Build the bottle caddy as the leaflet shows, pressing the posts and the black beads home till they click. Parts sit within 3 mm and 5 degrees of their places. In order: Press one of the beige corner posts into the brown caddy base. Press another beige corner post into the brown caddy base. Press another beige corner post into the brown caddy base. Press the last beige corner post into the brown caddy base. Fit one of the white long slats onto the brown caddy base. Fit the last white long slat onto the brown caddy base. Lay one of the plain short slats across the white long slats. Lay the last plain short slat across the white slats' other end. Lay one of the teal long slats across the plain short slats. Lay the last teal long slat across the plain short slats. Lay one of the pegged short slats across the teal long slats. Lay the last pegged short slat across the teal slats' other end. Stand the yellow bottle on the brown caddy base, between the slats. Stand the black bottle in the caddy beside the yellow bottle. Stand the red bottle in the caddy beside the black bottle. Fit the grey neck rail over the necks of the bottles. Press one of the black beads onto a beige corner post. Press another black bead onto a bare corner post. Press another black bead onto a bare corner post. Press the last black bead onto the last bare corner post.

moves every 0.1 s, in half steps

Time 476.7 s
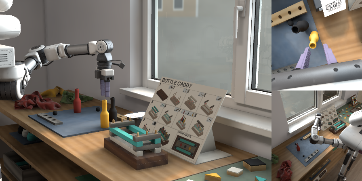C511 R466598721500600500545500411038e382553752

R495504515
R499502504
hold
hold
R500514500
R498530500
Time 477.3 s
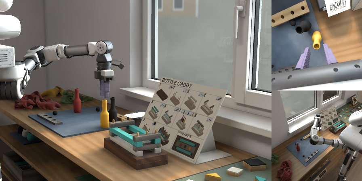C511 R465598723500600500545500411038e381553752

R498544500
R500548500
R500544500
R500536500
R500520500
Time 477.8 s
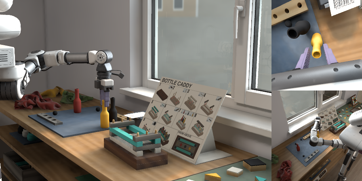C511 R465610723500600500545500411038e380559753

hold
hold
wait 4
R498500502
hold
R500500500
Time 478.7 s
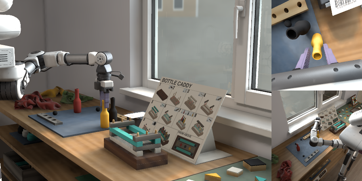C511 R465611724500600500545500411038e380559753

hold
R500500500500500500462
hold
hold
hold
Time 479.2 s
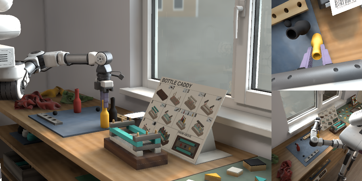C511 R465611724500600500545500411023e380559753

hold
hold
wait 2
R500484500
R501466496
R506440480
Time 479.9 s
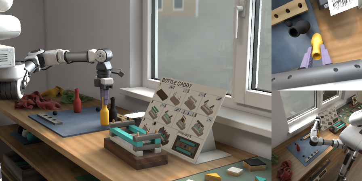C511 R465607723500600500545500411022e380557753

R514426462
R525434437e548468484
R533452415
R537462404
R537464404
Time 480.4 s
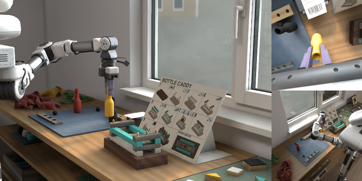C511 R473592703500600501545500411022e393548748

R537464404
R537466404
R539466404
R537466404
R537468404
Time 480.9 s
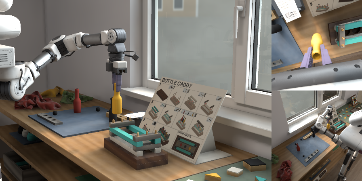C511 R482583680500600500545500411022e413539736

R536472402e571486442
R538474402e581510440
R538476402e578512434
R538480402
R538480400
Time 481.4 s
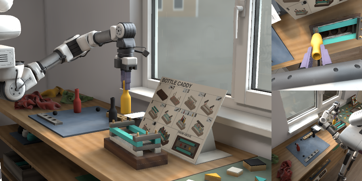C511 R492577654500600500545500411022e433538718

R537482398
R538486400
R538486400
R538488402
R535498408
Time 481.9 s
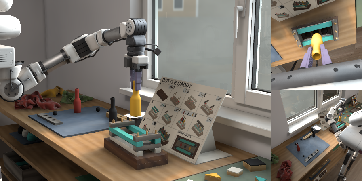C511 R502573627499600500545500411022e446536693

R531512424
R519526455
R508530482
R502520498
R500508500
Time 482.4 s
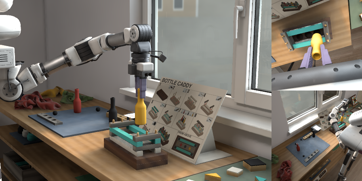C511 R507578616500600500545500411022e450539683

hold
hold
R500514502
R500530502
R502554500
